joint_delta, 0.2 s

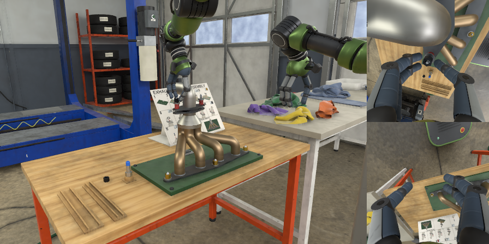R joints 3 -24 132 -42 -109 -96, 290 -300 282, 0 1 -100, 18 98 1, 62, tips 0 -40 145, 12 39 146, -12 39 147. L joints -25 51 33 14 -110 31, 648 -61 284, 19 1 -98, -98 -7 -19, 24, tips 0 21 146, 12 -20 147, -12 -20 147. Torso joints 791. Base. Camera -194 572 453, 76 -60 -25, -62 -78 -1

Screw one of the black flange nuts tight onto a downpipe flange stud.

R500500500500500500501t500500500i500500500 L523487514655605841501t500501500i500499500m500500499 B500500500
